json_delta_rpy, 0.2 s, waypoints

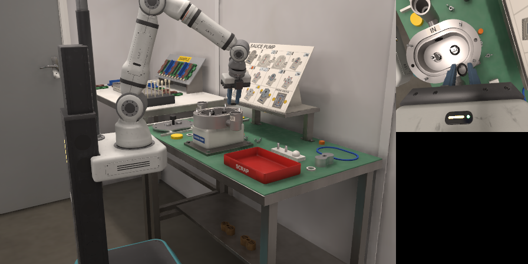R 467 -87 203, 6 33 -94, 99 -15 1, 25. Base. Camera -307 -1525 529, 38 89 -27, 92 -40 -2

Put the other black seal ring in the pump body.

{"arm": {"position": {"x": -51.3, "y": 30.9, "z": -2.2}, "rotation": {"roll": 0.4, "pitch": 0.3, "yaw": 6.5}, "grip": 0.22}, "base": {"forward": 0.2, "left": 0.0, "turn_left": 0.0}}
